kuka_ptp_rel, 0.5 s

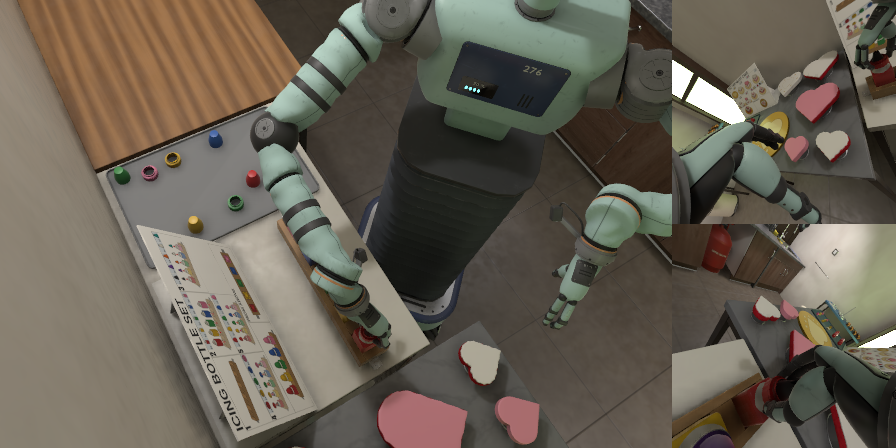R joints 52 39 -57 83 93 -60 -9, 504 -88 111, -1 -1 -100, 39 92 -2, 29, tips 13 19 104, 17 61 105, 3 61 105. L joints 71 79 -80 143 68 -87 117, 374 210 245, 0 0 -100, -100 0 0, 81, tips 13 10 103, 18 -89 104, 3 -90 105. Torso joints 343. Base. Camera 799 -136 1137, -44 -8 -90, -31 95 7

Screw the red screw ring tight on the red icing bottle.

R: PTP_REL {A1 -6.11, A2 -6.06, A3 2.43, A4 12.22, A5 -41.45, A6 -22.93, A7 81.32}
R: GRIP(14.6)
L: PTP_REL {A1 0.00, A2 -0.05, A3 0.01, A4 -0.19, A5 0.03, A6 0.13, A7 -0.17}
